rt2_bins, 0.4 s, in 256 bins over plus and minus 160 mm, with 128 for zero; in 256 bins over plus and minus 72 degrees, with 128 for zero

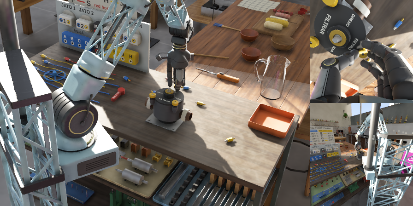R 642 251 973, 0 -1 -100, 40 91 -1, 21, tips 0 -18 174, 30 9 174, 0 26 179, -30 9 174. Base. Camera -320 -1158 2010, 43 71 -56, 87 -49 4

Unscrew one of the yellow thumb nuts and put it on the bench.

0 130 127 128 128 128 202 245 128 127 129 128 129 128 128 129 128 128 129 129 128 128 128
